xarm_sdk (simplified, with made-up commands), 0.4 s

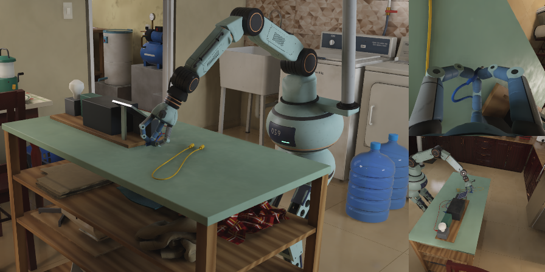R 719 -15 47, 49 -15 -86, 16 -95 26, 10, tips 0 -14 132, 10 5 131, -12 7 132. Base. Camera 1652 1353 565, -63 -73 -28, -76 65 3
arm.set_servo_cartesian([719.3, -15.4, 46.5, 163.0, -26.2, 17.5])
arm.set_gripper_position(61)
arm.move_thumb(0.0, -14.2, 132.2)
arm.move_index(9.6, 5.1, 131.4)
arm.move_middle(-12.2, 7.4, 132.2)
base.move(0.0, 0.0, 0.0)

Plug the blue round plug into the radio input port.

arm.set_servo_cartesian([635.8, -47.6, 71.0, 165.9, -17.8, 19.7])
arm.set_gripper_position(0)
arm.move_thumb(0.0, -8.1, 128.2)
arm.move_index(9.4, 4.8, 131.2)
arm.move_middle(-7.2, 0.4, 127.2)
